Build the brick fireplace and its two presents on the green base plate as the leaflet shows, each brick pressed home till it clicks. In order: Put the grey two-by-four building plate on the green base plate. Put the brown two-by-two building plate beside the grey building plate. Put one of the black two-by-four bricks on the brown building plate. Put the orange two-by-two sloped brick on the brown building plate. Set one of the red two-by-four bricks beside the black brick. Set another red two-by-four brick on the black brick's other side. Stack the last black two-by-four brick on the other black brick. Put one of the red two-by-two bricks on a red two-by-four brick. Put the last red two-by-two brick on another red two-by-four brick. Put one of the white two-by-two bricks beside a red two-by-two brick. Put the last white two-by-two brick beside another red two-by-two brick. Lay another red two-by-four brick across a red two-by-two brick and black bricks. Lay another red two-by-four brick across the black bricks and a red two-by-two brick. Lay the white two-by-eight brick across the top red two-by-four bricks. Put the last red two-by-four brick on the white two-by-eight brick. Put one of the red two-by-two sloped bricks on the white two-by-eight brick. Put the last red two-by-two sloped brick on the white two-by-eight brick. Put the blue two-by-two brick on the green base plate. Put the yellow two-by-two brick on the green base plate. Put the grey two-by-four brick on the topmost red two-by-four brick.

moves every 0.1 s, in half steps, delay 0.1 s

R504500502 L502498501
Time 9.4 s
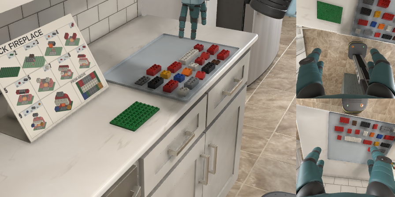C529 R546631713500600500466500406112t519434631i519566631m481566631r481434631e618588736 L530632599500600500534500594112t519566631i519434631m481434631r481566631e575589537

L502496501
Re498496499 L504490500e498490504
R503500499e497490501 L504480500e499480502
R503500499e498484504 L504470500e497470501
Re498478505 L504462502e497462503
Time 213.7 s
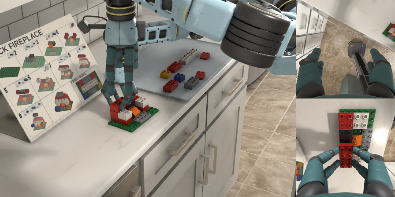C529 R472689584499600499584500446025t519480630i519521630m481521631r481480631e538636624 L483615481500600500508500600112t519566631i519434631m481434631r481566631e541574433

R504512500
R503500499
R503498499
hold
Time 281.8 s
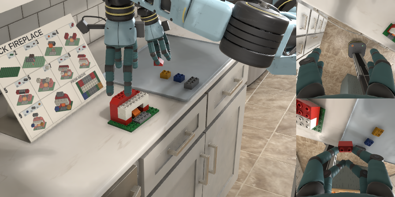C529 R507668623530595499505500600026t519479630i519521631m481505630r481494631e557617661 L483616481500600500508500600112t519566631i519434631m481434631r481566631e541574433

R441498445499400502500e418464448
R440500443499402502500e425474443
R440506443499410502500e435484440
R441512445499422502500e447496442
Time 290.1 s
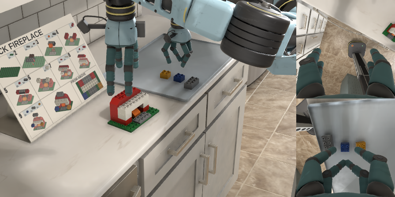C529 R525686654500600500416500555041t519471631i519529631m481504630r481495630e589596674 L483615481500600500508500600112t519566631i519434631m481434631r481566631e541574433

R515546515
R508532506
R504516500
R503506499
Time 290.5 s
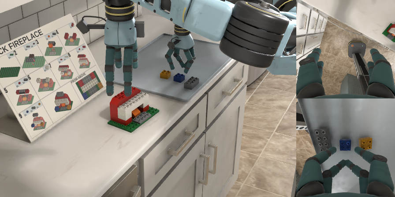C529 R526692656500600500416500555041t519471631i519529631m481504630r481495630e589597674 L483616481500600500508500600112t519566631i519434631m481434631r481566631e541574433

hold
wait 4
R502498496
hold
hold
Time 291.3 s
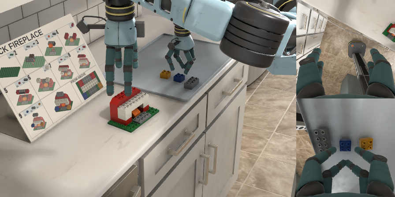C529 R526693656500600500416500555041t519471631i519529631m481504630r481495630e589597674 L483615481500600500508500600112t519566631i519434631m481434631r481566631e541574433

hold
R503508499
R503518499
R503526499
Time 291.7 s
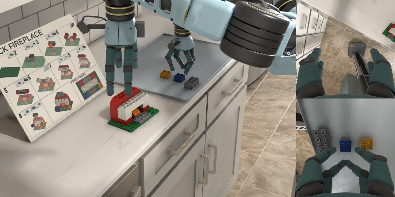C529 R526694656500600500416500555041t519471631i519529631m481504630r481495630e588597674 L483615481500600500508500600112t519566631i519434631m481434631r481566631e541574433

R503526499
R503522499
R503518499
R501512498
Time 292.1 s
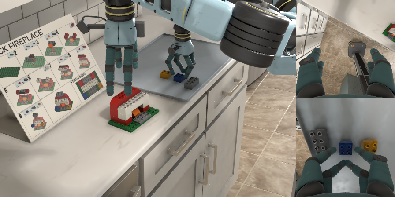C529 R526698656500600500416500555041t519471631i519529631m481504630r481495630e587599673 L483615481500600500508500600112t519566631i519434631m481434631r481566631e541574433

hold
hold
R503500499500502500500
hold
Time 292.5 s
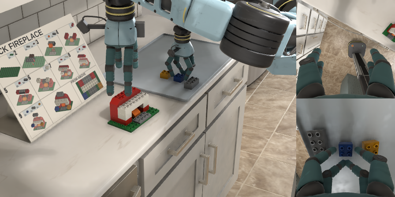C529 R526699656500600500416500555041t519471631i519529631m481504630r481495630e586600673 L483615481500600500508500600112t519566631i519434631m481434631r481566631e541574433

hold
hold
Rt500505500i500495500m500500501r500500501
Rm500501501r500499501
Rt500505500
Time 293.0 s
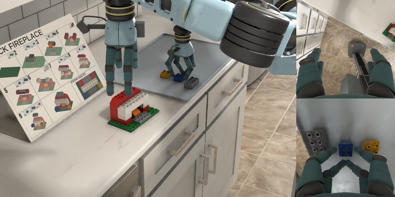C529 R526699656500600500417500556037t519473631i519527631m481506631r481494631e586600673 L483615481500600500508500600112t519566631i519434631m481434631r481566631e541574433

Rt500505500i500495500
Rt500505500i500496500
Rt500505500i500496500
Rt500503499i500496499m500495497r500506497
Rt500506498i500488497m500488494r500512494
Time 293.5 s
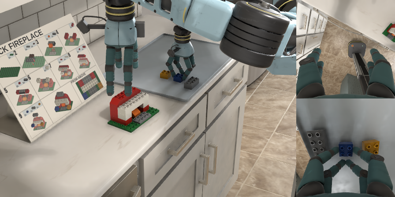C529 R526699656500600500417500556029t519479631i519523631m481507632r481493632e586600673 L483615481500600500508500600112t519566631i519434631m481434631r481566631e541574433

Rt500510496i500481493m500482490r500518490
Rt500511496m500482490r500518490
Ri500481493m500481490r500519490
Ri500482494
R503492499
R503482499
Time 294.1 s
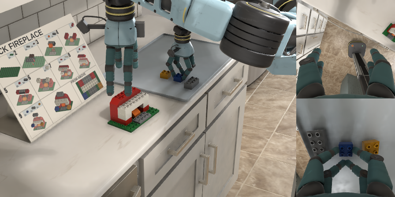C529 R526699656500600500417500556026t519479631i519522631m481505631r481494631e586600673 L483615481500600500508500600112t519566631i519434631m481434631r481566631e541574433

R499460493
R495436482499504502500
R482418457500514500500
R469414423500526500500
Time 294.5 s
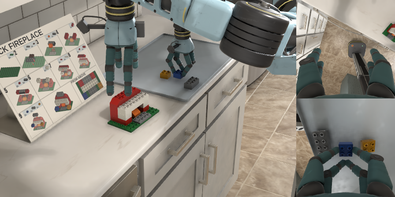C529 R526693655500600500417500556026t519479631i519522631m481505631r481494631e588597674 L483615481500600500508500600112t519566631i519434631m481434631r481566631e541574433

R454422392500542500500
R446438371500556500500
R440454360500568500500e399546481
R438466354500578500500e382550470
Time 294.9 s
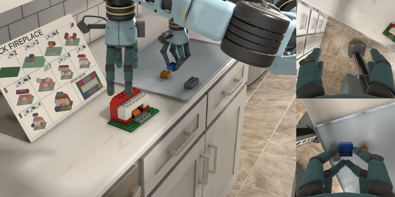C529 R519680639500600500431500572026t519479631i519522631m481505631r481494631e583599673 L483615481500600500508500600112t519566631i519434631m481434631r481566631e541574434

R437476352500584500500e373548457
R439482352500588500500
R439488352500590500500
R439492352499590502500
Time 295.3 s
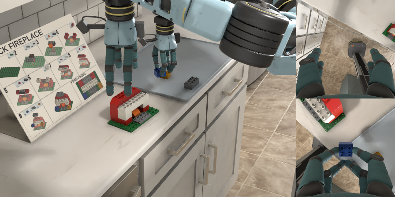C529 R508676614500600500472500596026t519479631i519522631m481505631r481494631e562608667 L483616481500600500508500600112t519566631i519434631m481434631r481566631e541574433

R439496352499586502500
R439500351499582502500
R441506356499574502500
R444514364499564502500
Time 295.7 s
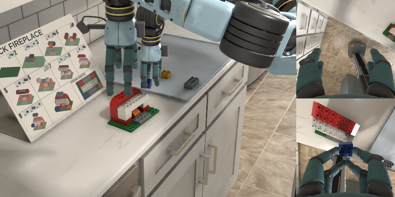C529 R497675589501600500522499597026t519480631i519522631m481505631r481494631e542616650 L483616481500600500508500600112t519566631i519434631m481434631r481566631e541574433

R453526385498550504500
R464540409498536504500
R476554441498522504500
R489562471
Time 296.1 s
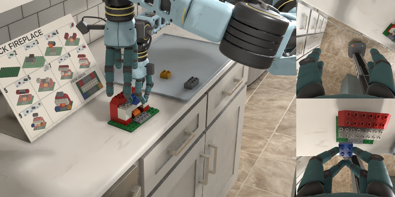C529 R487679568501600500553499585026t519480631i519522631m481505631r481494631e531620631 L483616481500600500508500600112t519566631i519434631m481434631r481566631e541574433

R497558492
R501544503
R503528503
hold
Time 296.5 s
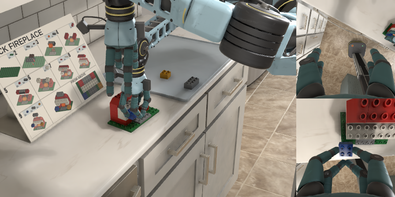C529 R486688564501600500556500583026t519480631i519522631m481505631r481494631e530624626 L483616481500600500508500600112t519566631i519434631m481434631r481566631e541574433

R501506503
hold
hold
hold
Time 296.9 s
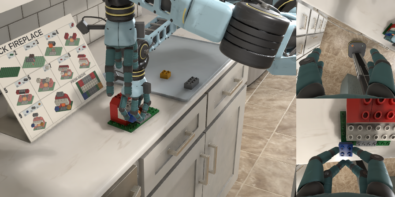C529 R486690564500600500556500583026t519480631i519522631m481505631r481494631e531625626 L483616481500600500508500600112t519566631i519434631m481434631r481566631e541574433

hold
hold
R503498503
R505498504
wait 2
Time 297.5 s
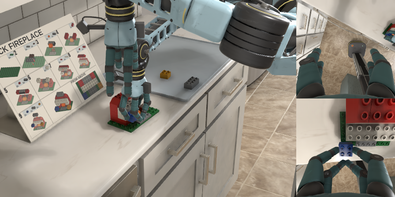C529 R486690564500600500556500583026t519480631i519522631m481505631r481494631e531625626 L483616481500600500508500600112t519566631i519434631m481434631r481566631e541574433

hold
R498504505t500513495i500477491m500478487r500523487
R494510508t499522491i500466483m500468477r500533477
R494522508t499525489i500461478m500464472r500537472
R498530505t500525488i500461477m500463471r500537471
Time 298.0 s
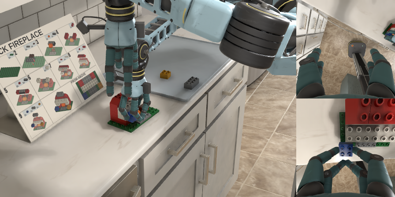C529 R485691565500600500556500583025t519480630i519522631m481505631r481495631e531625626 L483616481500600500508500600112t519566631i519434631m481434631r481566631e541574433

R499530502500500500500
R502524501
hold
R504506502
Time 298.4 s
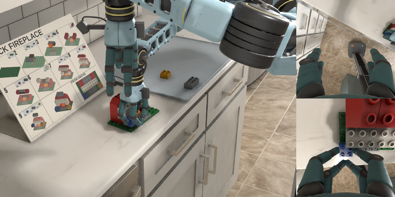C529 R484696565500600500556500583025t519480630i519521631m481505631r481495631e531626625 L483616481500600500508500600112t519566631i519434631m481434631r481566631e541574433

hold
hold
hold
R499500502503500499500
R497502503
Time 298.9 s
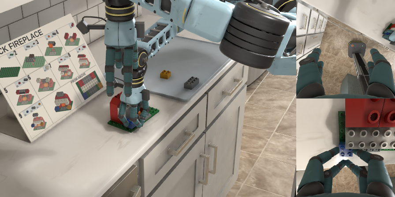C529 R485697565500600500556500583025t519480630i519521631m481505631r481495631e531627624 L483616481500600500508500600112t519566631i519434631m481434631r481566631e541574433

R497506501503500499500
R499510502
hold
R505504504
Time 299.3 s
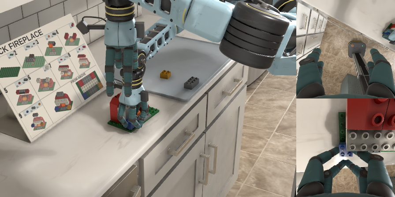C529 R484698565501600502556498583025t519480630i519521631m481505631r481495631e531627623 L483616481500600500508500600112t519566631i519434631m481434631r481566631e541574433

hold
R507502505
R504502502
R503502497
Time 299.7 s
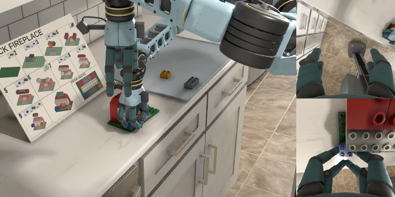C529 R484698565501600502556498583025t519480630i519521631m481505631r481495631e531627623 L483616481500600500508500600112t519566631i519434631m481434631r481566631e541574433

R498502499
R497502503
R500504504t499524489
R503506503
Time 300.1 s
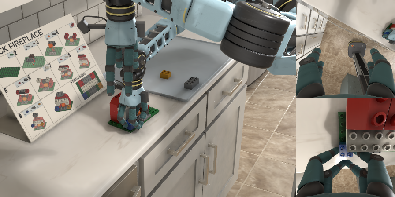C529 R484698565501600502556498583025t519481630i519521631m481505631r481495631e531627622 L483615481500600500508500600112t519566631i519434631m481434631r481566631e541574433

R505516504
R504526502500500500500
R504526502
hold
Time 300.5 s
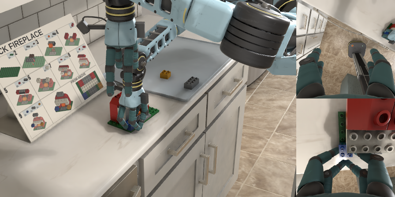C529 R484699565500600502557498582024t518481629i519521630m481505631r481495631e531627622 L483615481500600500508500600112t519566631i519434631m481434631r481566631e541574433

R503510503t500524489i500462479
R503502503
R503500503
hold
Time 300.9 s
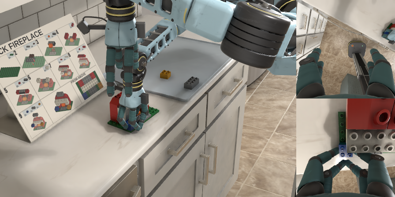C529 R484699565500600502557498582025t518481629i519521630m481505631r481495631e531627622 L483616481500600500508500600112t519566631i519434631m481434631r481566631e541574434

hold
hold
Rt500491500i500500499
Rt500485500i500510500
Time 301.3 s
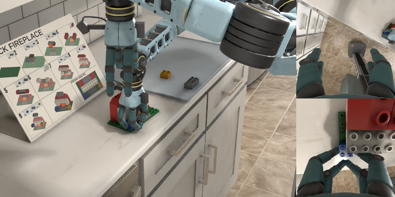C529 R484699565500600502557498582025t518481629i519521630m481505631r481495631e531627622 L483616481500600500508500600112t519566631i519434631m481434631r481566631e541574433

Rt500483499
Rt500490500i500511500
Rt500502501i500504500
Rt500507501i500500501
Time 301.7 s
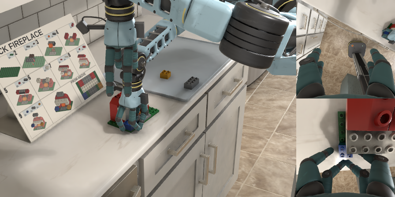C529 R484699565501600502557498582049t518465629i519530630m481505631r481495631e531627622 L483616481500600500508500600112t519566631i519434631m481434631r481566631e541574433

Rt500507501i500497502
Ri500495502
Rt500502500i500497500
Rt500501500i500499499
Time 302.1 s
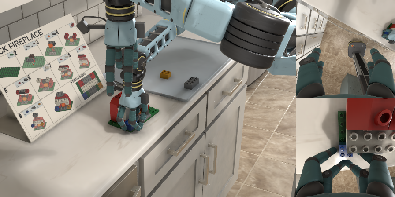C529 R484699565501600502556498583039t518472630i519527632m481505631r481495631e531627622 L483615481500600500508500600112t519566631i519434631m481434631r481566631e541574433

Rt500500501i500501499
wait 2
R504488502t500499500
R504472502
R503446503
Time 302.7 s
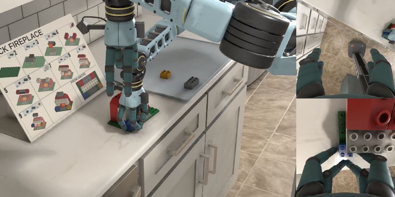C529 R484698565501600502556498583040t518472631i519528631m481505631r481495631e531627623 L483616481500600500508500600112t519566631i519434631m481434631r481566631e541574433

R504424506
R511410529
R521410557501498498500
R532424595501496498500
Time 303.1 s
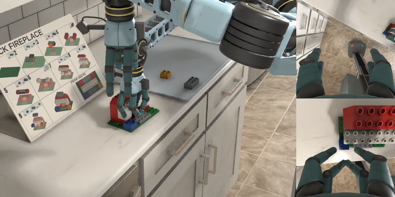C529 R485686568500600502556499583040t518471631i519528631m481505631r481495631e530623627 L483616481500600500508500600112t519566631i519434631m481434631r481566631e541574433

R543442624499494497500
R550460643498494499500
R554474651498492499500
R555484653501490498500
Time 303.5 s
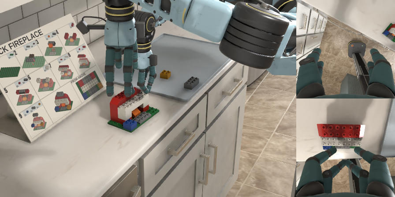C529 R491676588500600501554500584040t518471631i519528631m481505631r481495631e538618645 L483616481500600500508500600112t519566631i519434631m481434631r481566631e541574433

R553492652501490498500
R555498653501490498500
R555502653501490498500
R555508653501490498500
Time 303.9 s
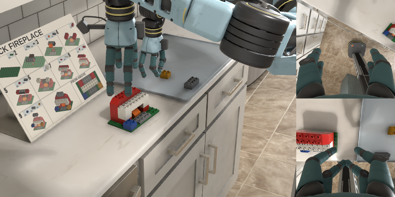C529 R501675617499600500548500588040t518471631i519528631m481505631r481495631e560610665 L483616481500600500508500600112t519566631i519434631m481434631r481566631e541574433

R554514651501490498500
R553522648499492497500
R549530640500492500500
R544542622
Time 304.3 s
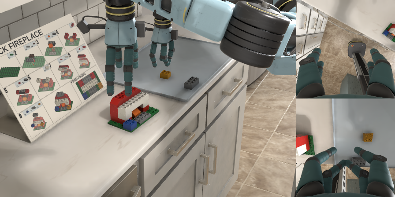C529 R509678639500600500544500590040t518471631i519528631m481505631r481495631e574604671 L483615481500600500508500600112t519566631i519434631m481434631r481566631e541574433

R537552599500496500500
R526558570
R517556545
R510546522
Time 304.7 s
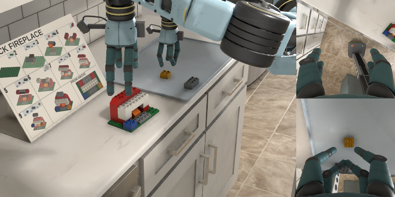C529 R515687656500600499542501591040t518471631i519528631m481505631r481495631e582600673 L483615481500600500508500600112t519566631i519434631m481434631r481566631e541574433

R506532507
R504518500
R503506499
hold
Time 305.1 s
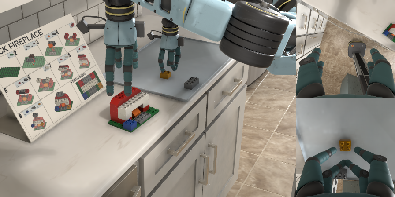C529 R515693657500600499542500591040t518471631i519528631m481505631r481495631e582602673 L483616481500600500508500600112t519566631i519434631m481434631r481566631e541574433

hold
hold
hold
R501498498
R500498496
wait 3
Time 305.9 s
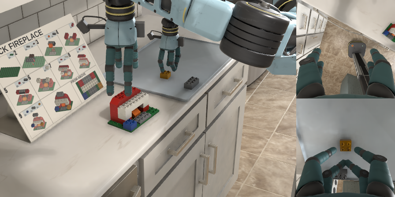C529 R515692657500600500542500591040t518471631i519528631m481505631r481495631e581602673 L483615481500600500508500600112t519566631i519434631m481434631r481566631e541574433

hold
R503508499
R503516497
R503524497502500501500
R502528496
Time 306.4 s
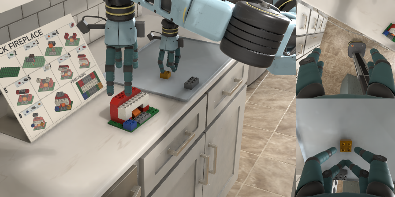C529 R515694657500600500542500591040t518471631i519528631m481505631r481495631e581603673 L483615481500600500508500600112t519566631i519434631m481434631r481566631e541574433

R501524498
R502520501
R503512499
hold
